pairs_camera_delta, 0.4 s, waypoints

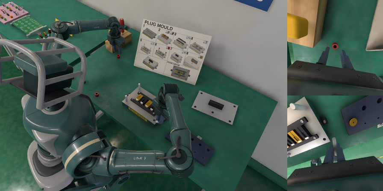R 79 120 984, -14 67 73, 65 62 -45, 11. L -174 -298 1348, 0 61 80, 78 50 -38, 37. Base. Camera 944, 2 -61 -79

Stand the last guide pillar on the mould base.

R: position x=-7 y=-28 z=-1 rotation rx=-13.1 ry=-3.5 rz=+33.8 grip=-11 | L: position x=+0 y=+0 z=+0 rotation rx=-0.1 ry=+0.0 rz=+0.0
